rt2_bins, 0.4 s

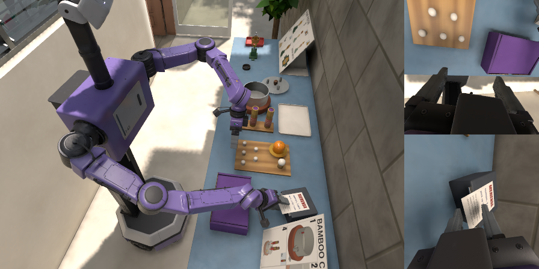R 769 -75 83, 68 35 -64, 57 29 77, 40. L 527 114 202, 3 -26 -97, 11 -96 26, 94. Base. Camera 625 -560 1042, -22 60 -77, 95 30 -4

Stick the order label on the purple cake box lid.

0 129 128 140 128 128 128 147 128 128 128 128 128 128 0 128 128 128
